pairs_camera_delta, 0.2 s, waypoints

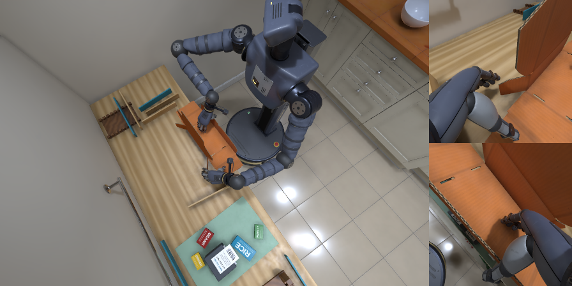R -29 -120 1269, 18 15 97, -60 80 -2, 96, tips 16 -9 123, 21 106 124, 4 108 125, -13 106 122, -28 104 102. L -3 145 1150, -2 -20 98, 99 -13 -1, 96, tips 15 12 123, 21 -106 124, 4 -106 125, -12 -106 122, -28 -103 103. Base. Camera 1995, -5 -31 -95

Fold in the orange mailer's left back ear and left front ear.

R: position x=+2 y=-2 z=+9 rotation rx=+1.9 ry=+1.3 rz=-0.5 grip=-10 thumb thumb_x=+0 thumb_y=+1 thumb_z=+0 middle middle_x=+0 middle_y=-8 middle_z=+2 ring ring_x=+0 ring_y=-1 ring_z=+0 little little_x=+0 little_y=+0 little_z=+0 | L: position x=+8 y=-15 z=+12 rotation rx=+0.1 ry=+0.5 rz=+1.4 thumb thumb_x=+1 thumb_y=+0 thumb_z=+0 index index_x=+0 index_y=+0 index_z=+0 ring ring_x=+0 ring_y=+0 ring_z=+0 little little_x=+0 little_y=-1 little_z=-1 | base forward=+0 left=+0 turn_left=+0.0
